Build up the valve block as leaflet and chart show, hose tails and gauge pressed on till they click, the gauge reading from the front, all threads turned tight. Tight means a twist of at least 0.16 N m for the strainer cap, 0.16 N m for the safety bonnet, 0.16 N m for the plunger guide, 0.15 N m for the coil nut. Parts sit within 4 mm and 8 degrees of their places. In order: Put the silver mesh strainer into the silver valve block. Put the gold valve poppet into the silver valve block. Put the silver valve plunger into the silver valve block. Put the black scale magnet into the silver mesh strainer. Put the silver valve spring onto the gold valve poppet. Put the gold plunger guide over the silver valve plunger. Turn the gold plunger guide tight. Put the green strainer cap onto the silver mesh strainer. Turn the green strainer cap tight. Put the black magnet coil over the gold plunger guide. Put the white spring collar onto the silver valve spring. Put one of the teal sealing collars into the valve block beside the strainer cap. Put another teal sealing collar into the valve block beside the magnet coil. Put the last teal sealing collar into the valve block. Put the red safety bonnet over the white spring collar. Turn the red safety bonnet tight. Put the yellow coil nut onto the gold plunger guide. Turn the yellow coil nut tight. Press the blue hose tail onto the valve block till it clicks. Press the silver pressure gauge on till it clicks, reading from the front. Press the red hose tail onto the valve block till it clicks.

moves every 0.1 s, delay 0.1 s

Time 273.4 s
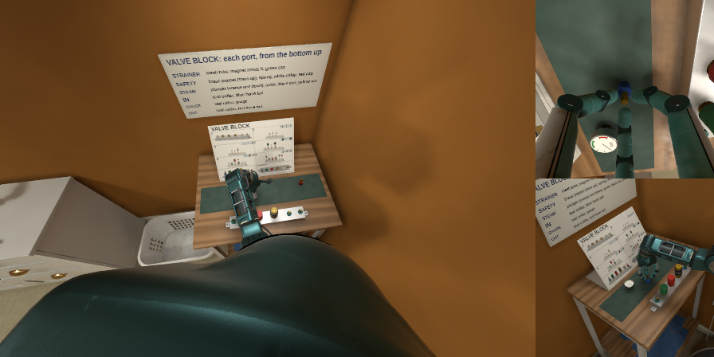C557 R481698354500600499450500413021t500481653i516509652m484509652e493640277 E520557

R500506500t500506500
Rt500506500i496498500m504498500
R500501500t500506500i496498500m504498500
Rt500506499i496498500m504498500
Rt500502499i499499500m501500500
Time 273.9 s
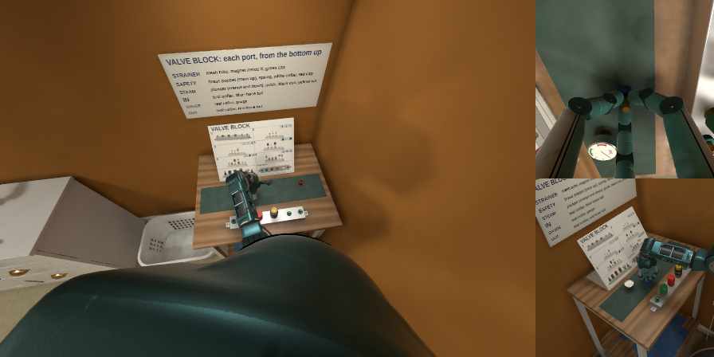C557 R481701354500600500450500413008t500490653i512507653m488507653e493640277 E520557

Rt500504497i495497497m505497497
Rt500507496i490495494m509495494
R500499499t500508496i489494494m510494494
R499494496t500508496
R495487491500498500500
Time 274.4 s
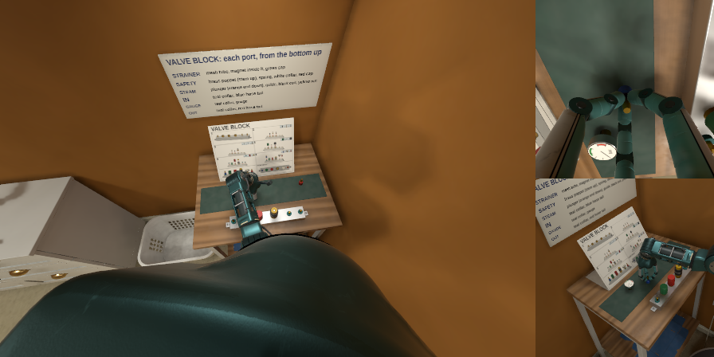C557 R481701354500600500450500413007t500491652i511507653m488507653e493640277 E520557

R487473478500496500500
R479461464500494500500
R472464451500492500500
R469475443499491500500
R470489445499491500500
